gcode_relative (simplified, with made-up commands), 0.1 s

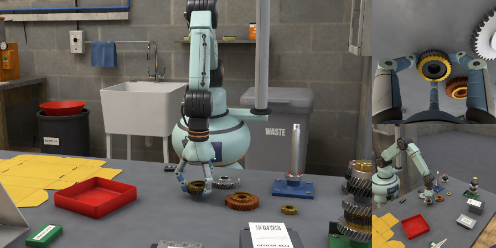R 511 78 29, -1 0 -100, -16 99 0, 63, tips 0 -39 146, 34 20 146, -34 21 146. Base. Camera 1669 333 487, -95 -24 -22, -24 97 -1

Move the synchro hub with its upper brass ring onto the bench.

G91 G1 X-0.2 Y0.5 Z-4.7 A0.0 B0.0 C0.0 S48.6
